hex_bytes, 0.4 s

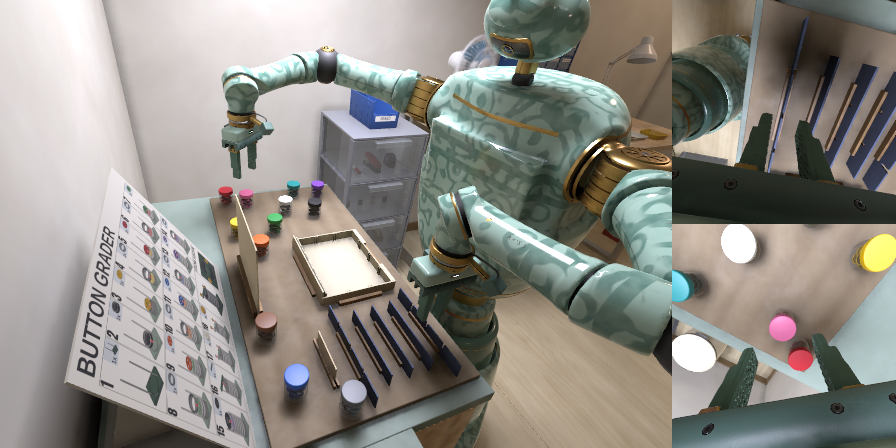R -206 422 872, 0 100 0, -38 0 -93, 58. L 217 477 459, 0 100 1, -92 0 -39, 26. Base. Camera 552, 5 55 83, 100 -9 0

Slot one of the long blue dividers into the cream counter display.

80080080080080080078F8007F593F800800800CD8800800800
